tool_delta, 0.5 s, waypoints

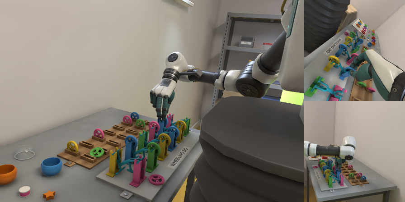R 69 270 805, -3 100 -7, -44 -7 -90, 4, tips 15 36 124, 24 55 126, 7 55 125, -10 43 56, -22 42 51. Base. Camera 359, 3 26 96, 100 -10 0

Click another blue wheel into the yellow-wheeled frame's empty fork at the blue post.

R500500502500500500518t499492500i500510500m499510500r500498507l500498506 B500500500
